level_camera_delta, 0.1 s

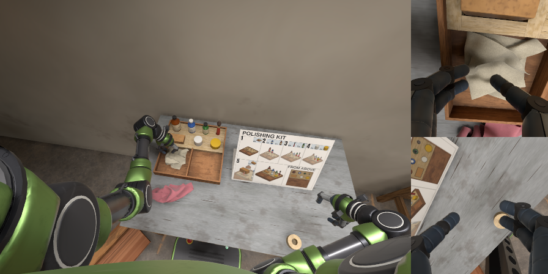R 467 758 139, 5 99 13, 50 8 -86, 53, tips 0 -36 146, 12 35 147, -12 35 147. L -201 902 468, 0 100 0, 99 0 -16, 28, tips 0 23 146, 12 -22 147, -12 -22 147. Base. Camera 977, 0 85 53, 100 0 0

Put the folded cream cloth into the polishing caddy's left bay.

R500500500500500500501t500500500 L500500500500501500501t500500500i500500500m500500500
